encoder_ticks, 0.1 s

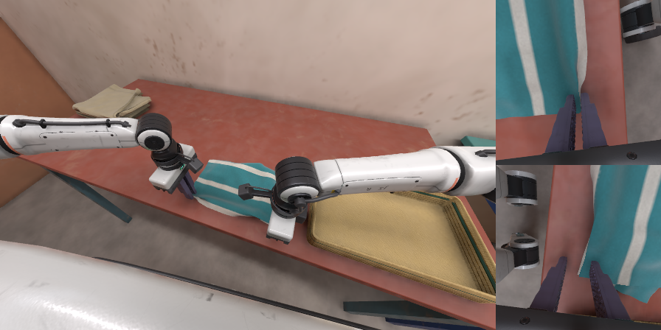R joints 85 19 -100 119 -104 83 18, 323 -30 814, 6 -1 -100, 99 -11 6, 36. L joints 86 62 -101 122 79 -78 -35, 377 257 814, 3 0 -100, -99 11 -3, 9. Torso joints 325. Base. Head 12 50. Camera 144 16 1290, 63 13 -77, 21 -98 0
3010,2262,905,3401,868,2993,2252,36,3024,2754,900,3437,2948,1164,1649,9,325,0,0,2048,2183,2618

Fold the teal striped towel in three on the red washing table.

3007,2262,905,3398,869,2991,2248,36,3022,2749,900,3427,2948,1166,1645,4,325,0,0,2048,2182,2618
